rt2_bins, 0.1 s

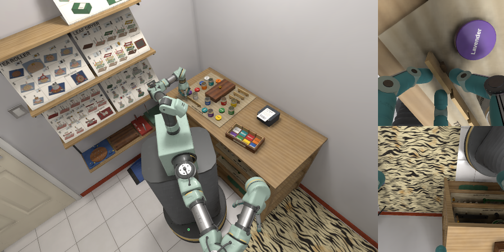R 298 -398 260, 0 0 -100, 0 100 0, 142, tips 0 -82 147, 71 41 147, -71 41 147. L 136 726 42, 0 0 -100, 86 51 0, 25, tips 0 20 147, 18 -10 147, -18 -10 147. Base. Camera 97 -704 1306, 0 65 -76, 97 -17 -14

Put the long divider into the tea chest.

0 128 128 128 128 128 128 0 128 128 128 128 128 128 128 128 128 128 128 128 128 128 128 213 128 126 128 126 129 128 130 129 128 128 128 128
